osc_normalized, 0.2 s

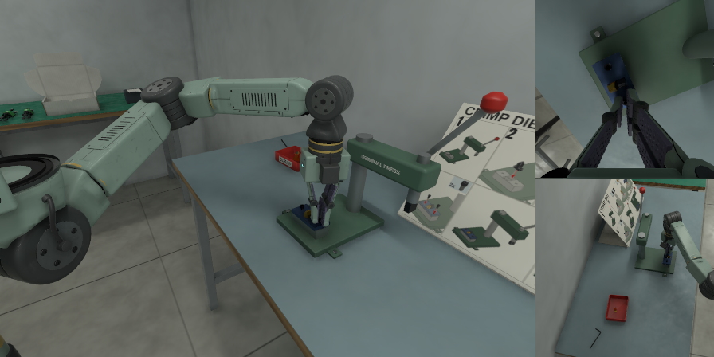R 653 -229 68, 0 0 -100, 73 -68 0, 6. Base. Camera 211 -467 416, 67 58 -47, 65 -76 -1

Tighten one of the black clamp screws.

[0.000, 0.003, 0.001, 0.001, -0.003, -0.663, 0.90, 0.000, 0.000, 0.000]
